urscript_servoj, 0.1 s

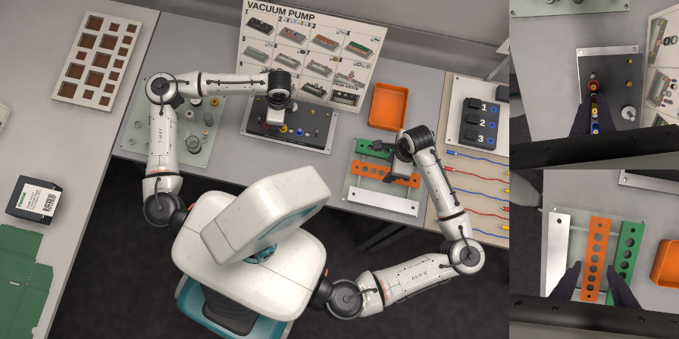R joints 89 47 -80 96 91 -99 126, 484 -246 907, 0 0 -100, 97 23 0, 55. L joints 97 32 -89 97 97 -94 -6, 463 127 916, 0 0 -100, 95 32 0, 11. Torso joints 293. Base. Camera -69 -76 2267, 26 14 -96, 45 -89 -1
servoj([1.5569, 0.8285, -1.4010, 1.6783, 1.5845, -1.7290, 2.1941]) # right
rq_move(146) # right
servoj([1.6944, 0.5654, -1.5528, 1.6990, 1.6891, -1.6415, -0.1081]) # left
rq_move(232) # left
set_torso([0.293])
set_base([0.000, 0.000, 0.0000])

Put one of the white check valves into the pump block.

servoj([1.6832, 0.5677, -1.5571, 1.7036, 1.6780, -1.6312, -0.1073]) # left
rq_move(254) # left
set_base([0.000, 0.000, -0.0002])
